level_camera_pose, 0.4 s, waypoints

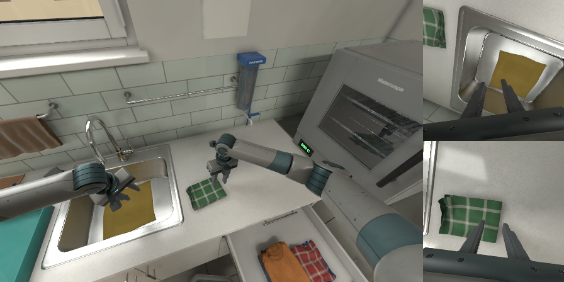R 39 713 423, -7 100 -3, 91 8 42, 46. L -332 639 330, 0 95 32, -68 24 -69, 39. Base. Head 3 45. Camera 1669, 0 71 71, 100 0 0
R510678356493600497591508542046 L417660332500595532432524431039 B500500500 E500500

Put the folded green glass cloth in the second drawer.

R510687356493600497591508542046
